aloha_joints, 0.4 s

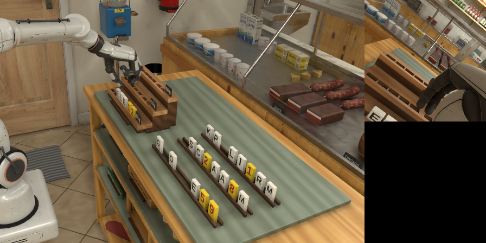R joints -36 -14 115 -51 49 40, 537 247 160, 20 1 -98, 98 5 20, 24, tips 21 44 177, 34 89 178, 9 89 178, -14 57 94, -31 55 85. Torso joints 345. Base. Camera 86 -1033 784, 42 75 -51, 89 -45 6
[-0.630, -0.236, 1.999, -0.885, 0.851, 0.706, 0.18, 0.021, 0.044, 0.177, 0.034, 0.089, 0.178, 0.009, 0.089, 0.178, -0.014, 0.057, 0.094, -0.031, 0.055, 0.085, 0.345, 0.000, 0.000, 0.000]

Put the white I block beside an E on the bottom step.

[-0.361, -0.361, 2.105, -0.617, 0.704, 0.390, 0.18, 0.021, 0.043, 0.177, 0.034, 0.089, 0.178, 0.009, 0.090, 0.178, -0.014, 0.057, 0.094, -0.030, 0.056, 0.085, 0.345, 0.000, 0.000, 0.000]
